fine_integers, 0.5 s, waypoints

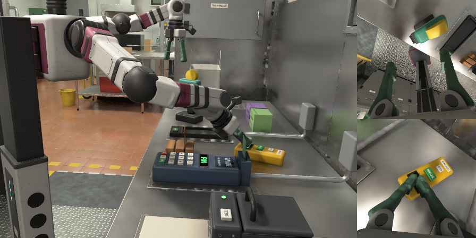R 432 -534 52, 71 -25 -66, -33 -94 1, 0. L 522 -62 277, 0 0 -100, 0 -100 0, 100. Camera -361 -1099 397, 64 72 -28, 76 -65 3
43248,-53400,5243,27002,-4582,12167,0,52188,-6203,27739,31406,2,11,10000

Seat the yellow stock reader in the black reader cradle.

43243,-53309,6208,27126,-4573,12031,0,52263,-6266,28883,31412,0,7,10000
